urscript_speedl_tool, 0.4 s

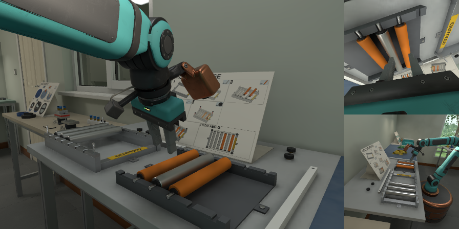R -19 146 483, 12 90 41, -73 -20 65, 35. Camera 248, 0 16 99, 100 1 0

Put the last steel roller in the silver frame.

speedl(in_tool([-0.006, -0.052, 0.075, -0.02, -0.02, 0.01]), a=5)
rq_move(173)
